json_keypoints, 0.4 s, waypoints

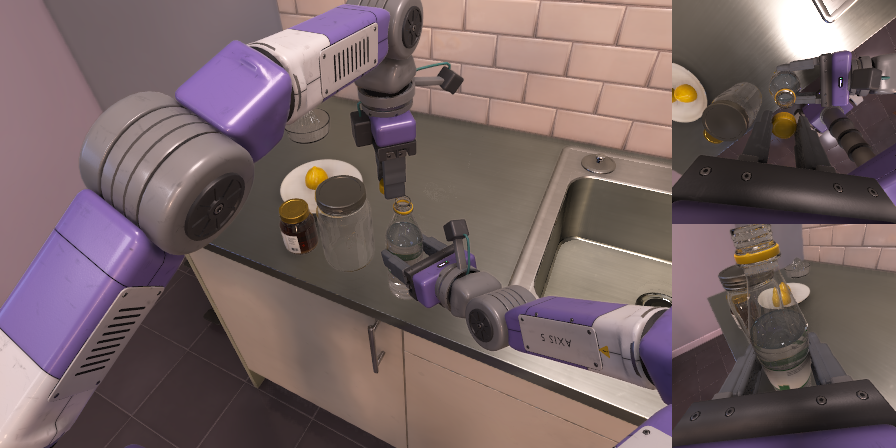R 560 -52 1013, 61 73 -31, 77 -64 0, 57. L 553 -35 1166, 0 0 -100, -86 -50 0, 31. Camera 59 -196 1594, 64 34 -69, 36 -93 -12
{"right": {"points": [486.6, -139.5, 1049.4, 530.5, -27.3, 1012.5, 589.5, -76.8, 1012.6]}, "left": {"points": [552.8, -35.4, 1286.1, 530.7, -48.0, 1166.2, 574.4, -22.5, 1166.1]}}

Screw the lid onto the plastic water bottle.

{"right": {"points": [486.7, -139.8, 1048.5, 531.5, -28.4, 1011.6, 588.5, -76.1, 1011.6]}, "left": {"points": [561.2, -49.8, 1261.0, 540.3, -61.5, 1141.0, 581.7, -37.4, 1141.0]}}
